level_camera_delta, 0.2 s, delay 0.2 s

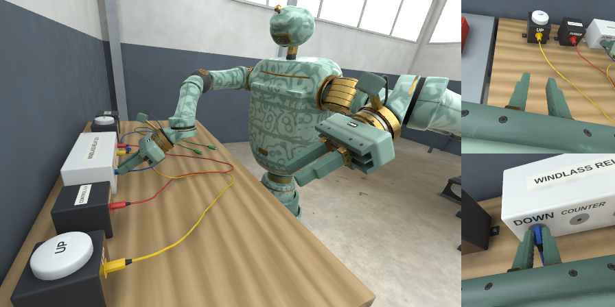R -280 309 533, -75 57 -33, -40 -1 91, 14. L 123 152 298, -80 58 -16, -20 0 98, 26. Base. Camera 369, 4 40 92, 100 -10 0

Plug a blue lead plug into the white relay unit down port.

R502501500500500499486 L499500500500500500500 B501500500
